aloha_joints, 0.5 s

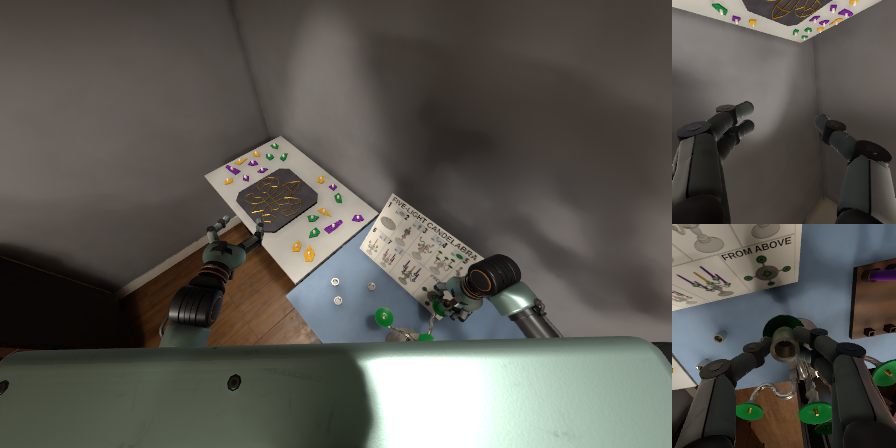R joints -28 38 126 34 -93 168, 269 -329 996, -3 2 -100, -84 -54 2, 20, tips 0 -20 145, 12 17 147, -12 18 146. L joints -36 12 136 0 -24 -90, 451 243 1176, 96 -8 -25, 13 98 17, 68, tips 0 43 146, 12 -41 147, -12 -42 147. Torso joints 935. Base. Camera 120 -2 1683, 54 -1 -84, -2 -100 0
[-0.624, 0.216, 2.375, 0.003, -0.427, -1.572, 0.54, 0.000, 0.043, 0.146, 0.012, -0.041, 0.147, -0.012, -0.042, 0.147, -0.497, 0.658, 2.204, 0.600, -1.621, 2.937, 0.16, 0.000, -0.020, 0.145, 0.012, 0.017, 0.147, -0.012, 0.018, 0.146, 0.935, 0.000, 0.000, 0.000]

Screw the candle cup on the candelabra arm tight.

[-0.624, 0.215, 2.375, 0.003, -0.428, -1.573, 0.54, 0.000, 0.044, 0.146, 0.012, -0.041, 0.147, -0.012, -0.042, 0.147, -0.497, 0.658, 2.204, 0.601, -1.620, 2.931, 0.18, 0.000, -0.022, 0.146, 0.012, 0.019, 0.147, -0.012, 0.020, 0.146, 0.935, 0.000, 0.000, 0.000]
